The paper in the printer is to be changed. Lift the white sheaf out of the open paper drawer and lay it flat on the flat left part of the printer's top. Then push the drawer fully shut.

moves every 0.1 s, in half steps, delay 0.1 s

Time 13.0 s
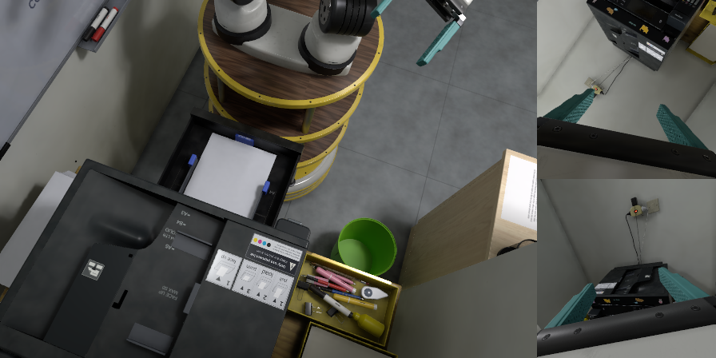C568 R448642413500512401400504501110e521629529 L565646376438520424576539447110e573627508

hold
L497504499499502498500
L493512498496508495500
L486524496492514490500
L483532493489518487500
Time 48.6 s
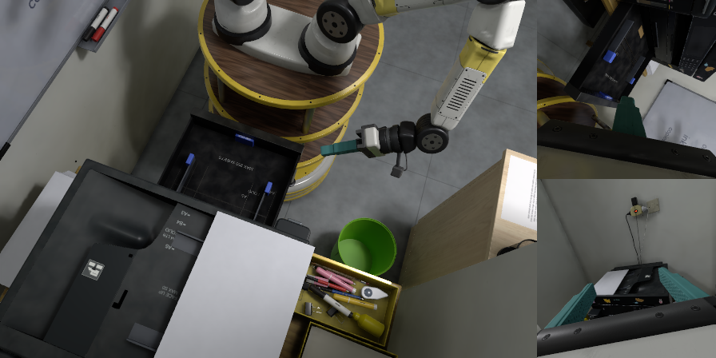C568 R448642413500512401400504501110e521629529 L547748372414550505450415484000e615636408

L492558596506506500500
L492558596506506500500
L491562592504506501500
L487570585504506501500
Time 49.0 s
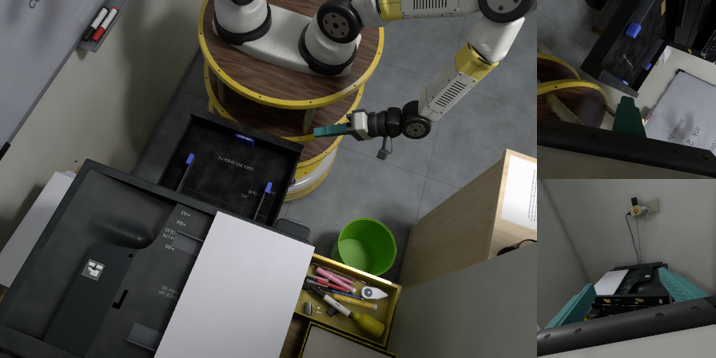C568 R448642413500512401400504501110e521629529 L546762393413549511450415482000e624644407

L479580564504506501500
L474588541
L471582520
L475566506
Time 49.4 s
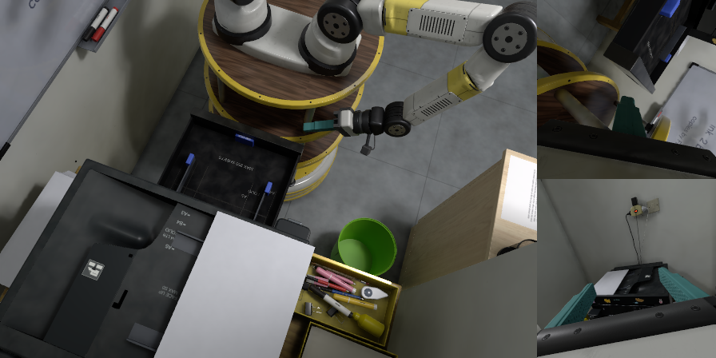C568 R448642413500512401400504501110e521629529 L541780405413547514451415482000e636665401

L478546493
L483524480
L485508474
L485500469499498498500
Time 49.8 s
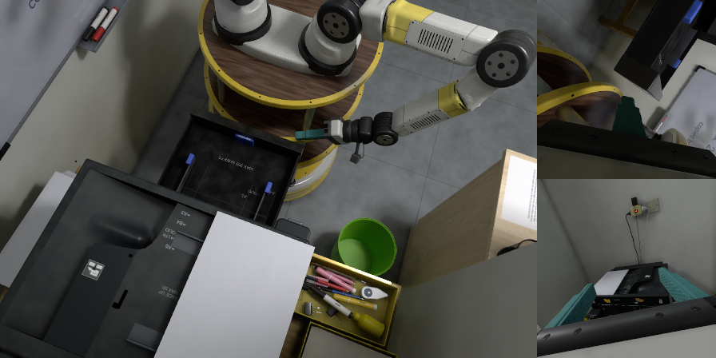C568 R448642413500512401400504501110e521629529 L536789402413548515450415482000e639679396

L478500459497492497500
L469500445492486494500
L455500429487480492500
L446502415486476490500
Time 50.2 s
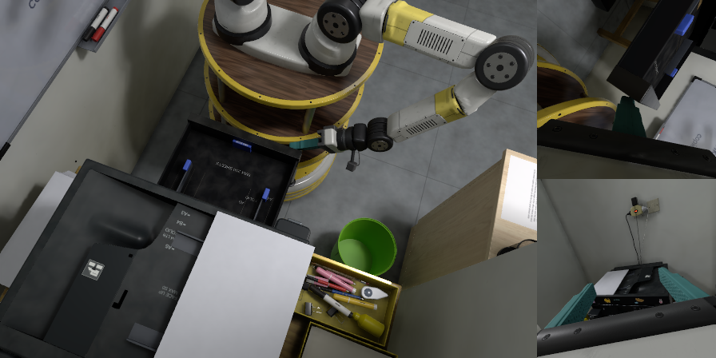C568 R448642413500512401400504501110e521629529 L531789391414551507449416481000e638681394

L442500410484474491500
L441500408484474491500
L443498407484472491500
L443498405484472491500
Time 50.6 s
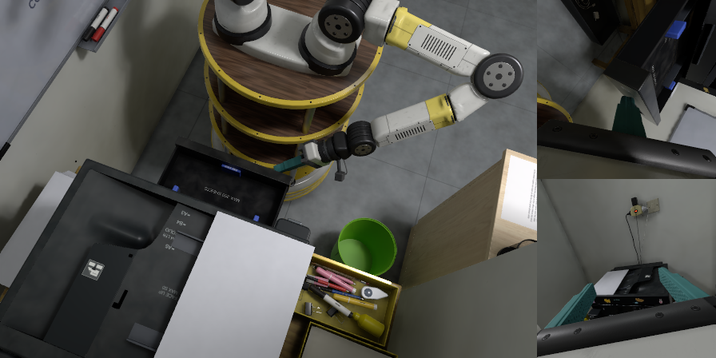C568 R448642413500512401400504501110e521629529 L519790371419557486446418480000e645701400

L444498403482472491500
L442498404482472491500e452650483
L442496404482472491500e435632469
L443498405482472491500e421604453
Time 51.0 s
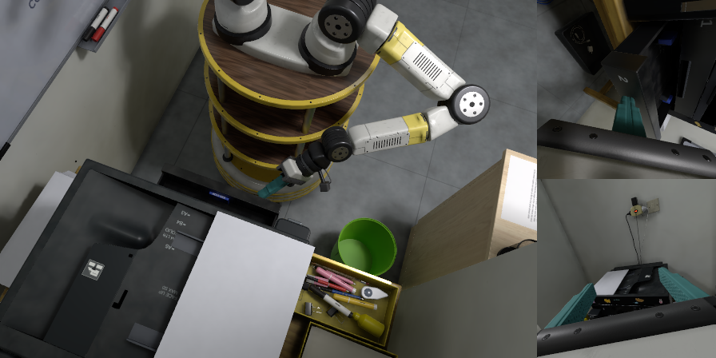C568 R448642413500512401400504501110e521629529 L507790350429560464444420478000e641733399

L442498410484474491500e417554431
L446498417485476492500e419510418
L453496431485480494500e429496429
L466496450488486496500e446490447
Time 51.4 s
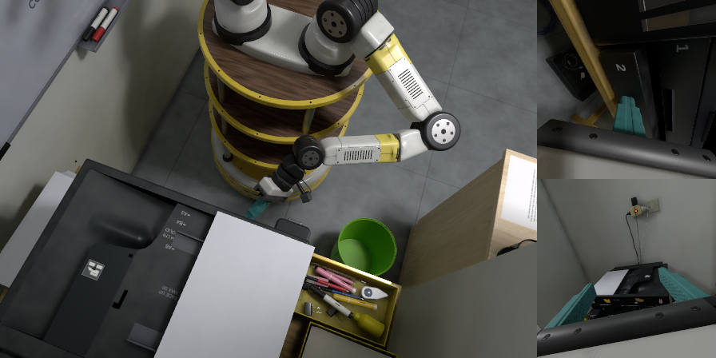C568 R448642413500512401400504501110e521629529 L497790331442560445443422476000e625744385

L477496470493492498500e465486465
Le483492482
hold
hold
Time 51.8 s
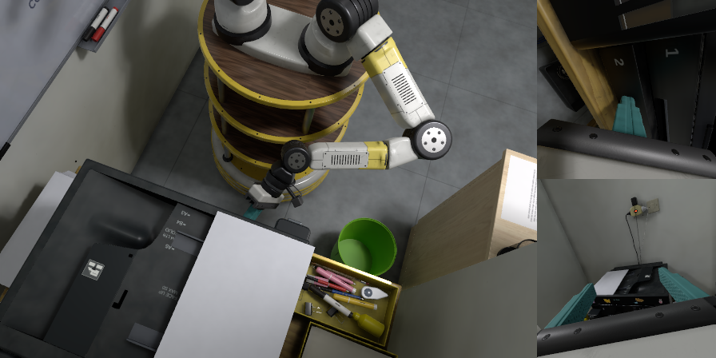C568 R448642413499512401400504501110e521629530 L493789326446559440443422475000e617742378

L496498499
L494498496
L493498492
L492498490
L492498490
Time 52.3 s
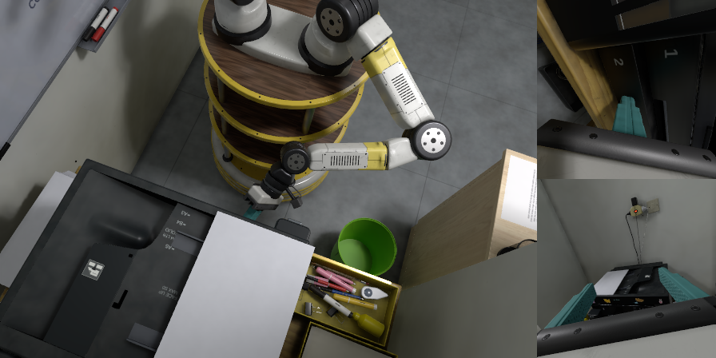C568 R448642413500512401400504501110e521629529 L493789325446559440443422475000e616742377

L493498492
L493498492
L492498490
L492498490
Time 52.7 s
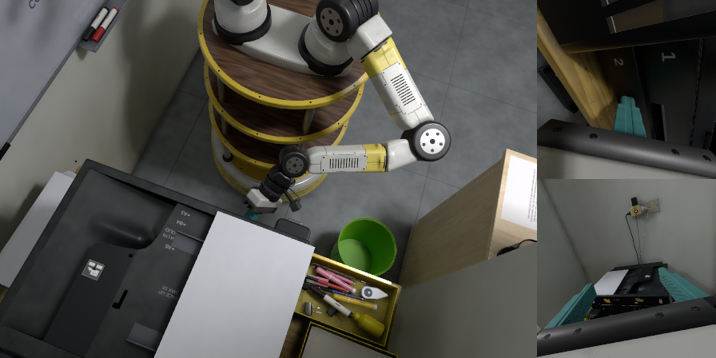C568 R448642413500512401400504501110e521629530 L492789322446559440443422475000e615741376

L493498492
L497500491
L497500491
L497498491
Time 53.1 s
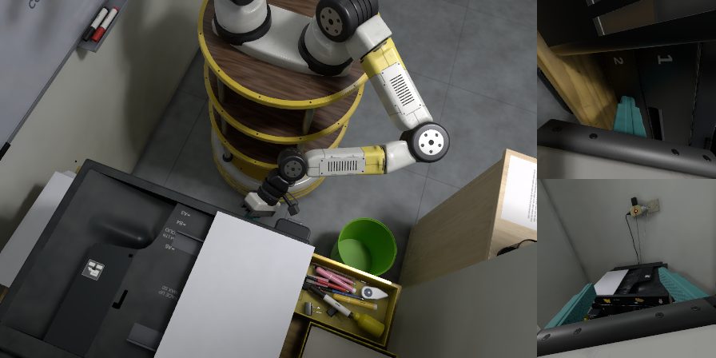C568 R448642413500512401400504501110e521629529 L491789320445558440443422476000e614740374

L495498487
L494498483
L493498479e490506495
L500498500500500500500
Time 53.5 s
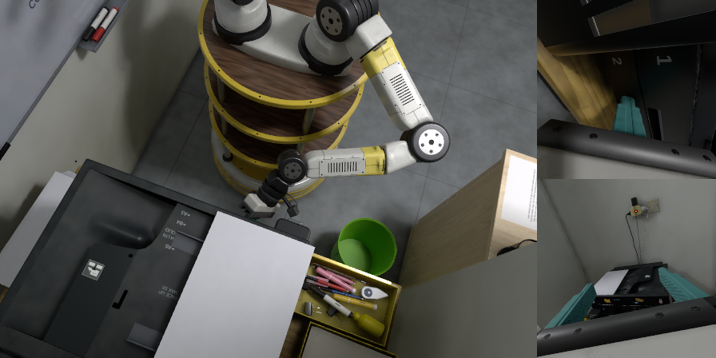C568 R448642413500512401400504501110e521629529 L490789320445559441443422475000e613739374

hold
hold
hold
hold
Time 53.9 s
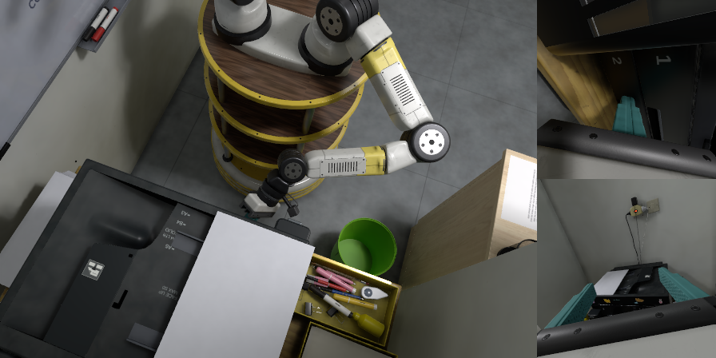C568 R448642413500512401400504501110e521629529 L490789320445559441443422475000e614739374

hold
L516484528498500501540
L534468558500500500540
L543460570500500500540
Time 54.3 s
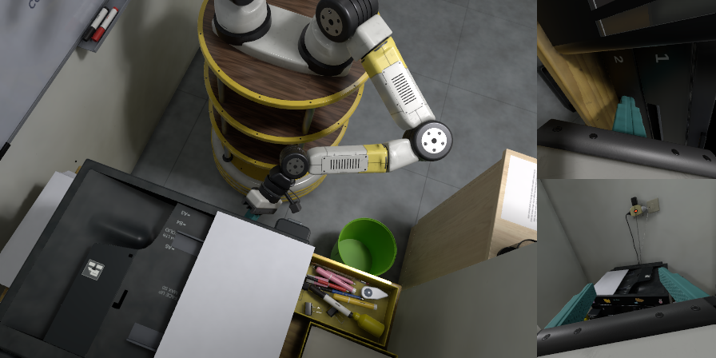C568 R448642413500513401400504501110e521629529 L493787324445559441443422475000e616739375

L540462567500500500540e544486529
L531472553500500500540
L520480535500500500540
L509490520500500500540
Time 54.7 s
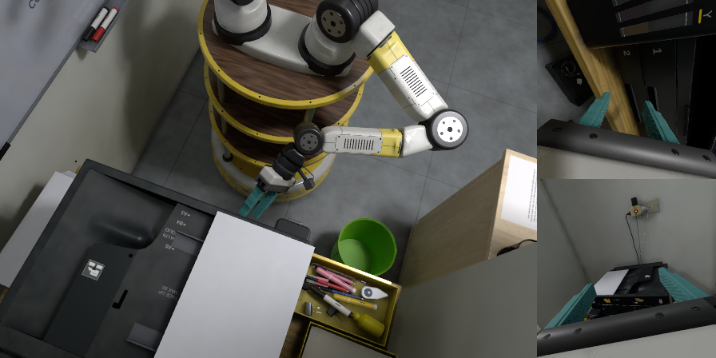C568 R448642413500512401400504501110e521629529 L500780336445559441443422475067e625735381

L503496508500500500533
hold
hold
hold
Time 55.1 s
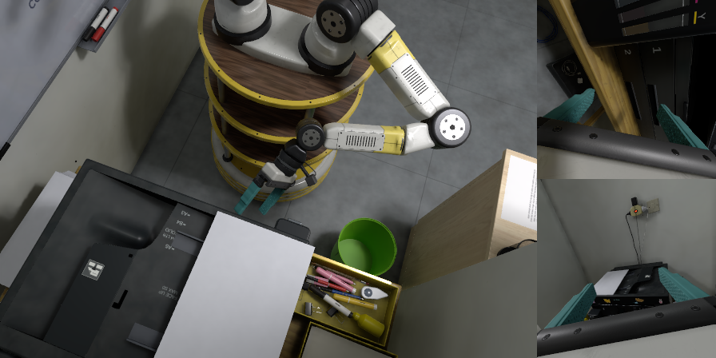C568 R448642413500512401400504501110e521629529 L501779338445559441443422475110e626734382

hold
hold
hold
hold
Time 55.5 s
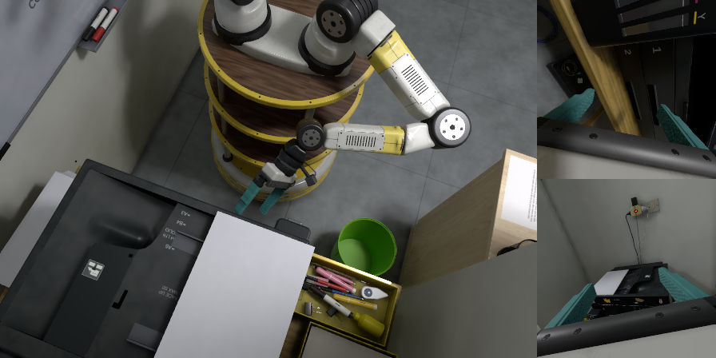C568 R448642413500512401400504501110e521629530 L501779337445559441443422475110e626734382

hold
hold
hold
hold
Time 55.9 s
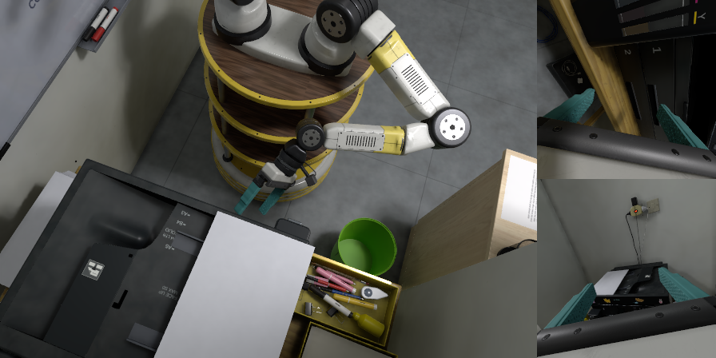C568 R448642413500512401400504501110e521629530 L501779337445559441443422475110e626734382

done
